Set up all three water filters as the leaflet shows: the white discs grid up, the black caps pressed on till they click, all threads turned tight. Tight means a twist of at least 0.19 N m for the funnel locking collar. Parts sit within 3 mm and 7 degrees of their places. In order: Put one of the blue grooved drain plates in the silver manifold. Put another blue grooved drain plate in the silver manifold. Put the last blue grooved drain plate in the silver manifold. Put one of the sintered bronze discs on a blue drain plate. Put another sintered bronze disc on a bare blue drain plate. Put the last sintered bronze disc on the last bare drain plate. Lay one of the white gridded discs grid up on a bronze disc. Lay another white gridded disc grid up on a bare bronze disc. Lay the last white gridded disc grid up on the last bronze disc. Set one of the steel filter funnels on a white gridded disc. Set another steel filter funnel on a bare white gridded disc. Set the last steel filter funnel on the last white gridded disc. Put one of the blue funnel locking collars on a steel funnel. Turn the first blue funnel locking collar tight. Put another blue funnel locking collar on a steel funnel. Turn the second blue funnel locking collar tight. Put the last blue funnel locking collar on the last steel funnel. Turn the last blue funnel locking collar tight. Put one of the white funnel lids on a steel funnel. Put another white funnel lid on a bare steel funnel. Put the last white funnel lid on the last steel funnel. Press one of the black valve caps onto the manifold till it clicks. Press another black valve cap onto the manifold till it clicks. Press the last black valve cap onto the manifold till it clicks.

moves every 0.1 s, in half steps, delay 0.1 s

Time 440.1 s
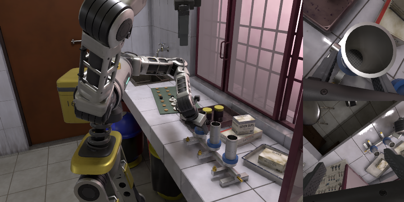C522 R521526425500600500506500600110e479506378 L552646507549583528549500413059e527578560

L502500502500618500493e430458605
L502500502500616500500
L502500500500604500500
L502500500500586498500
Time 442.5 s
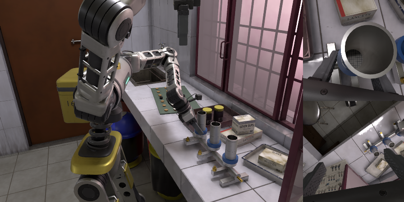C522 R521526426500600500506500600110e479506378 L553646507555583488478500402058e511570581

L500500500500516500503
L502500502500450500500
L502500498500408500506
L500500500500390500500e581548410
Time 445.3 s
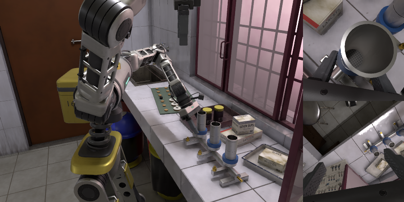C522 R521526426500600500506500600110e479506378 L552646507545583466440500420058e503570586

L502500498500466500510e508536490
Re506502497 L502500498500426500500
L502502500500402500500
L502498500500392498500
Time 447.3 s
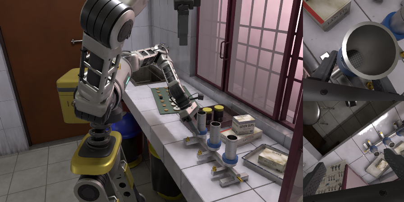C522 R521526426500600500506500600110e480506378 L553646507548583471449499414059e505570585

L500498500502514498500
hold
hold
L500498500500514498500
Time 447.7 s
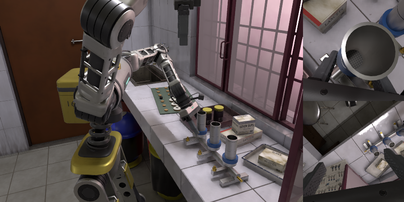C522 R521526425500600500506500600110e480506378 L553646507547583469445500416059e505570585

L500498500500518498500
hold
hold
hold
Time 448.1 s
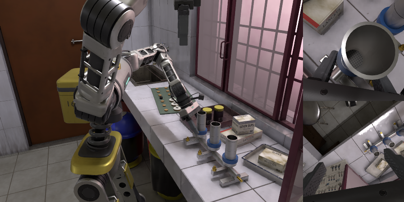C522 R521526426500600500506500600110e480506378 L553646507545582466441499419059e504569586

L500498500502506498510
L500498500502506498509
L500500498500506500500
L500500498
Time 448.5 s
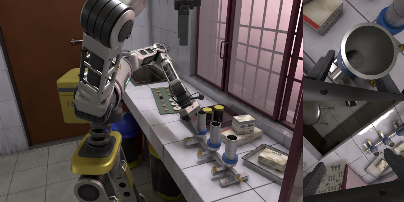C522 R521526426500600500506500600110e480506378 L553646507545582465439500421068e504569586

hold
hold
hold
L486492511
L470482526e450508528
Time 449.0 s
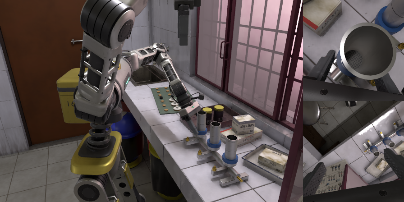C522 R521527425500600500506500600110e480506378 L552646508545582465438500421068e503568587

L456474549e415508545
L452472570500496502500
L464480588501486506500
L478494600504476511462
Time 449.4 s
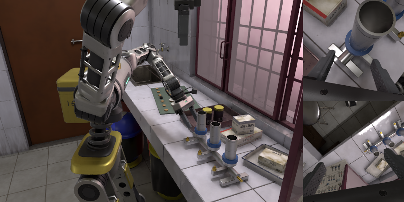C522 R521526426500600500506500600110e480506377 L543640519545583466440500420068e481569596

L488502610505472513500
L489504616504472511500
L488504618504472511500
L488504618504472511500e422510498
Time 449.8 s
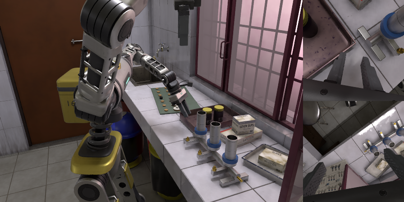C522 R521526426500600500506500600110e480506377 L540641542543587477457498410030e461570598

L487504616504474511500e432510496
L487504616504474511500e448510494
L488504618504472511500
L490504618504472511500
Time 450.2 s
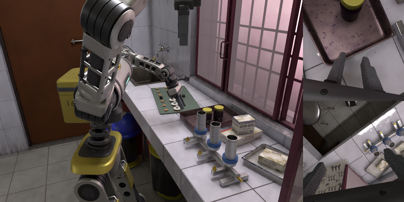C522 R521526426500600500506500600110e480506378 L537641567539591488476497403030e449572597

L489504614505470513500
L487504606505470513500e496500499
L488510596504474511500e496506499
L491516583503480507500
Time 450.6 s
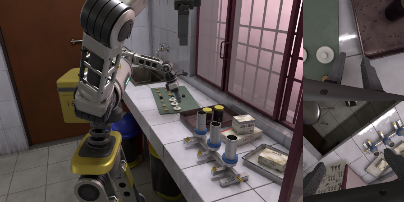C522 R521526426500600500506500600110e480506377 L535642591532595498498498400030e447572597

L495524560
L496530535502496502500
L497520517
hold
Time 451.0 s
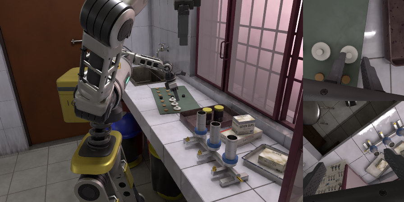C522 R521526426500600500506500600110e480506377 L533648602529596501505500400030e449572597

hold
hold
L500512500
L500526500
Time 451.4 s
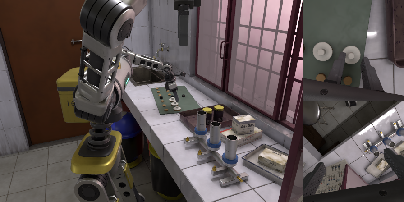C522 R521526426500600500506500600110e480506377 L533648603530596501505500400030e449572597

L498540500
L498546502
L498540502
L498528500
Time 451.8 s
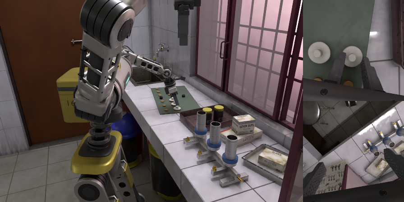C522 R521526426500600500506500600110e480506377 L533657603529596501505500400030e453571598

L500514500
L500504500
hold
L500500500500500500480
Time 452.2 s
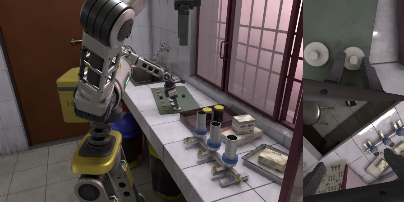C522 R521526426500600500506500600110e480506377 L533659603529596501505500400030e454571598

hold
hold
hold
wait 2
L500482500
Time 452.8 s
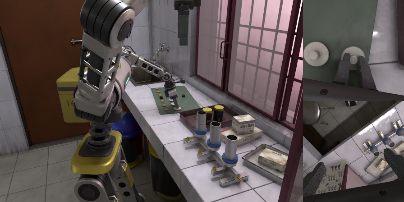C522 R521526426500600500506500600110e480506377 L533659603529596501505500400015e454571598

L500458500e475508497
L500430500
L500408498
L501394496
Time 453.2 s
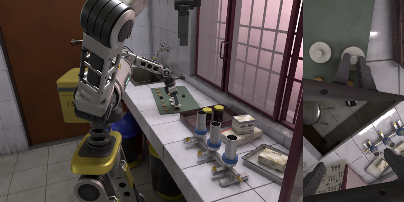C522 R521526426500600500506500600110e480506378 L533648603530595502505500400015e448572597

L502392491e481504495
L505396475e489504498
L512404453500502500500e504502501
L517426428500508500500e519498505
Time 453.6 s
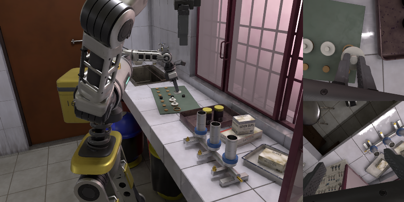C522 R521526426500600500506500600110e480506378 L534626599530595502505500400015e445572596

L523446408500514500500e536494507
L525470398498516502500e542494508
L526486391498514502500
L526492389500514500500
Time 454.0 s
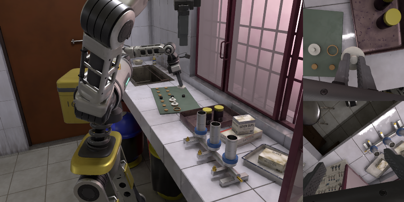C522 R521526426500600500506500600110e480506378 L538616580529596499495500400015e454571598

L526496389500514500500
L526494389498514498500
L526494389498514498500
L526494389500512500500
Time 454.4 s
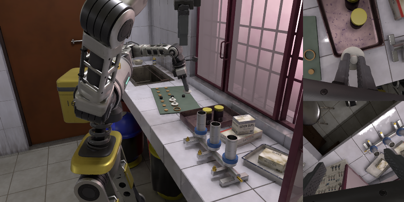C522 R521526426500600500506500600110e480506377 L544614556529595496485500401015e470567598

L526494391500512500500
L526494391500514500500
L524496390498514500500e599476463
L524496390498512500500
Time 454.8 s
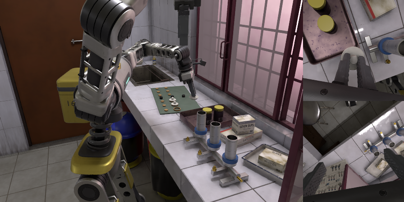C522 R521526426500600500506500600110e480506377 L550613533529596494476501403015e493563592

L526494391500512500500
L526494391500514500500
L526494389500514498500
L524494390498512498500e579482420
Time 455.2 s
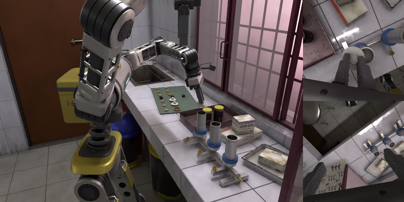C522 R521526426500600500506500600110e480506378 L555612509527596491467500406015e513559578

L524494390498512500500
L526492391500514500500
L526494391500514498500
L524494392498514498500
